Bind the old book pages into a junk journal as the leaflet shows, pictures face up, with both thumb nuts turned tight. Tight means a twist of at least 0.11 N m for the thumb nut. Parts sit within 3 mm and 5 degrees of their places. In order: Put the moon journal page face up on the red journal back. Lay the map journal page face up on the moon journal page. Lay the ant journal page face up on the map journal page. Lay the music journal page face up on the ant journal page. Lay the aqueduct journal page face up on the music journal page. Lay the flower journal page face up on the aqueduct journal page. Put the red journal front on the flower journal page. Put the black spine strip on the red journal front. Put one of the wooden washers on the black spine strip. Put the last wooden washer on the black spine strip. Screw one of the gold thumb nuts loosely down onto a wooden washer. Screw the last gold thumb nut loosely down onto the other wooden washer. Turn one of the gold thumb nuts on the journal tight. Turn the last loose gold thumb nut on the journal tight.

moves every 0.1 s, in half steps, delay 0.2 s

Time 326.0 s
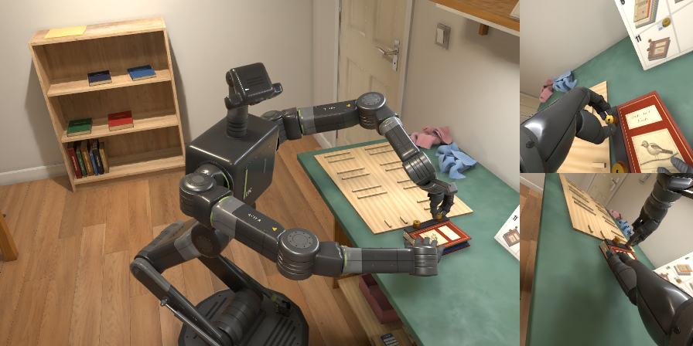C531 R598739504510597521537477590030t555604574i526643596m504654602r482645597l460623585e511686467 L624722549500600500412500452014t516469624i524440625m506441625r490460559l479460553e581660610

L502500499498608501500i499505498r499499499l500499499
L500498500498610501500
L500500500499604498500r499499499e490518566
L499500498497594499500
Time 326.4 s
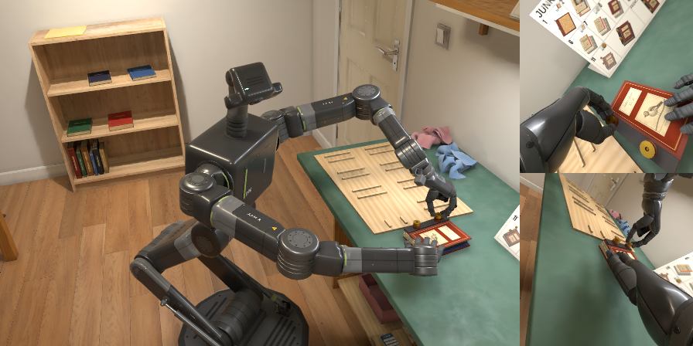C531 R598739504510597521537477590030t555604574i526643596m504654602r482645597l460623585e512686468 L624722549499600501406499534014t516469624i524440625m506441625r490459557l479459552e579662633

L499498498497588499500i499506498r500499499l500499499
L499498498498584501500
L499498498499582498500
L499498498499582498500r500498499e507546484
